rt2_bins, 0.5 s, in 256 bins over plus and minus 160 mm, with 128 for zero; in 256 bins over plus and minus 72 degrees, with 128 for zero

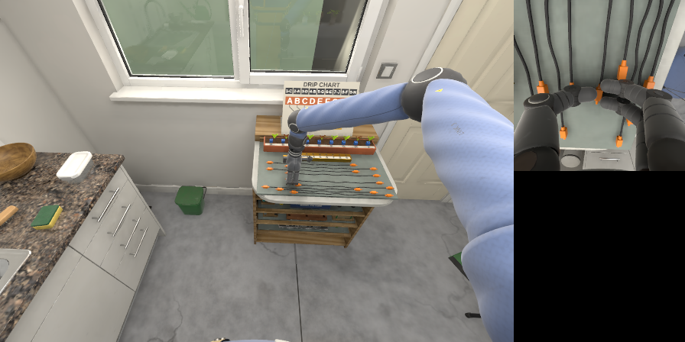R 881 -158 861, 0 1 -100, -100 3 0, 4, tips 0 -15 158, 15 11 160, -15 12 160. Base. Camera 139 -4 1713, 68 2 -73, 2 -100 0

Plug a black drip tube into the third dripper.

0 129 141 136 128 128 128 255 128 130 127 128 125 127 128 126 127 128 128 128
